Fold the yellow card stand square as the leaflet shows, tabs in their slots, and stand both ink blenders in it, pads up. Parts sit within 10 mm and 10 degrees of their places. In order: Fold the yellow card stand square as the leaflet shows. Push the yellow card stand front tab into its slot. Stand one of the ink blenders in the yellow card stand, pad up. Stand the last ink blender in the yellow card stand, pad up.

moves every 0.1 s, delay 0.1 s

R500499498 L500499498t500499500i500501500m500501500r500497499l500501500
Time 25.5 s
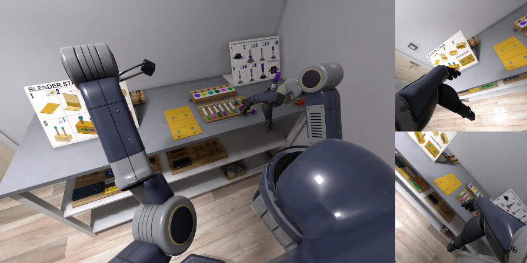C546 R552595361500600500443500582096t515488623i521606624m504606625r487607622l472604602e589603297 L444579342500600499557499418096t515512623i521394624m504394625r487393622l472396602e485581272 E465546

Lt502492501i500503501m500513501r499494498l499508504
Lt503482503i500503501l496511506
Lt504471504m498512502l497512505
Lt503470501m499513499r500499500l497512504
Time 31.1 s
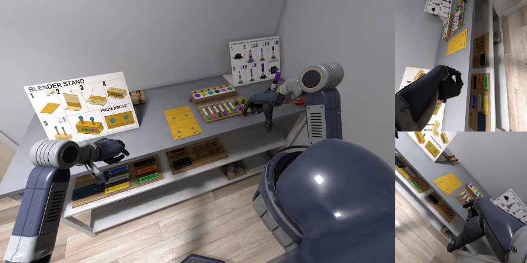C546 R553595361500600500443500582072t515488623i515605624m506543575r490540566l478539560e589603297 L424626333474596512446496416000t526424599i521398625m505460564r487387620l487471573e414614243 E465546

L515522476501509491500l499500497e493508469
L517519477501508490500l499500497e496507471
L519515479502506489500e498507473
L519511481502505490500l499499498e500506476
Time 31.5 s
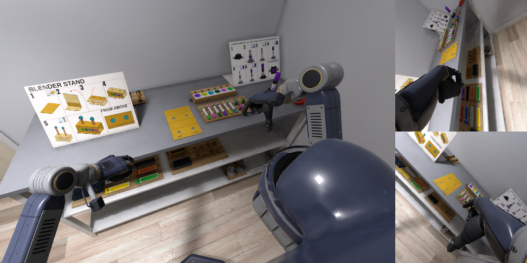C546 R553595361500600500443500582072t515488623i515605624m506543575r490540566l478539560e589603297 L432636323490598517436506423000t527424598i521398625m505460564r487387620l486471569e410618228 E465546

L518507483502504491500l498499498e501505480
L516505486502503491500l498499498e502504483
L514503488502503492500l498499497e502503486
L512502491501502494500l499499497e502502490
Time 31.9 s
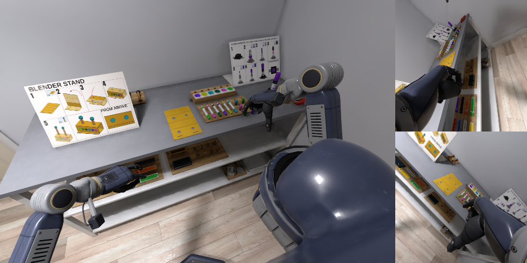C546 R553595361500600500443500582072t515488623i515605624m506543575r490540566l478539560e589603298 L441639317504598521434518427000t527424598i521398625m505460564r487387620l484470566e411620218 E465546

L509501493501501495500l499499497e502502493
L505500495l499499497e501501495
L502499497l499499497
L501499498500500499500l499499497
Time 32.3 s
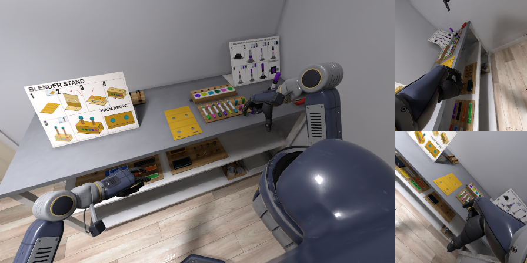C546 R552595361500600500443500582072t515488623i515605624m506543575r490540566l478539560e589603298 L444640315510597522434523429000t527424598i521398625m505460564r487387620l482469562e412621215 E465546

Ll499498498
L499500499l500498498
Ll500498498
Ll499498498
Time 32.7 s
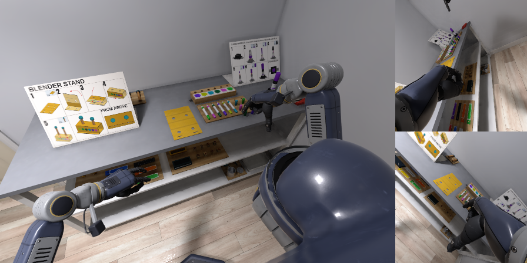C546 R552596361500600500443500582072t515488623i515605624m506543575r490540566l478539560e589603298 L445640315511597522434524429000t527424598i521398625m505460564r487387620l481467559e412622215 E465546

Ll499498498 E506501
Ll499498498 E526505
Ll499498498 E555511
Ll499498498 E579516
Ll499498498 E584517
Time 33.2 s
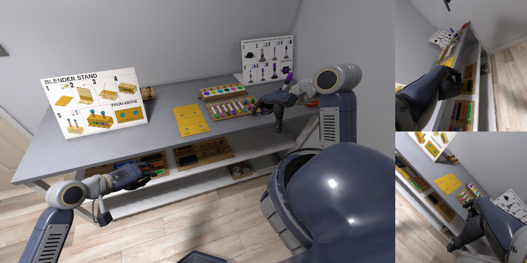C547 R565595356500600500451500587072t515488623i515605624m506543575r490540566l478539560e595603289 L453639320513597521427523435000t527424598i521398625m505460564r487387620l480464556e411621224 E471547

E566513
hold
hold
hold
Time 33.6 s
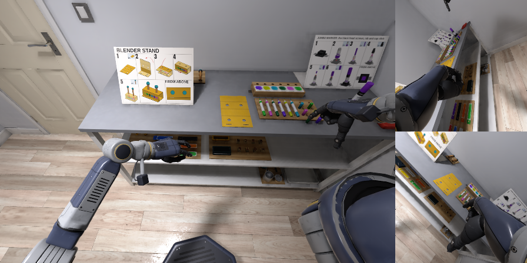C551 R599594332500600500479500598072t515488623i515605624m506543575r490540566l478539560e608602259 L482638331519597516411523460000t527424598i521398625m505460564r487387620l479462555e413620252 E488551

hold
hold
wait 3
B502499499
B510497495
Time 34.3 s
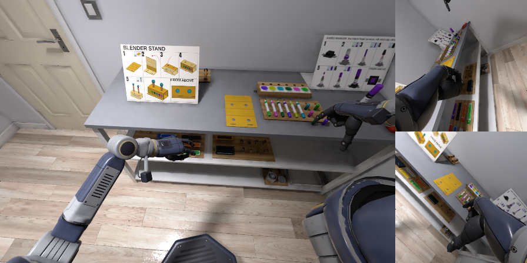C551 R601594330500600500481500598072t515488623i515605624m506543575r490540566l478539560e609602257 L484638332519597515411523462000t527424598i521398625m505460564r487387620l479462554e413620254 E489551

B520493489
B530489483
B539485478
B547483474
